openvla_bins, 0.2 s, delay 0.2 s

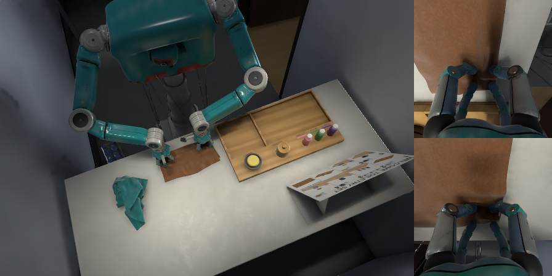R -203 96 1454, 7 44 89, -91 -35 24, 38, tips 0 -24 123, 24 0 123, 0 28 123, -26 0 123. L -18 25 1477, 7 44 90, -91 -34 24, 34, tips 0 24 123, 24 0 123, 0 -24 123, -24 0 123. Base. Camera 1355, -6 -44 -90

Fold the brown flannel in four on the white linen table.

128 128 128 128 128 128 9 128 132 125 122 128 125 128 122 125 134 128 124 128 128 128 128 128 128 71 128 128 128 128 128 128 128 128 128 128 128 128 128 128 128
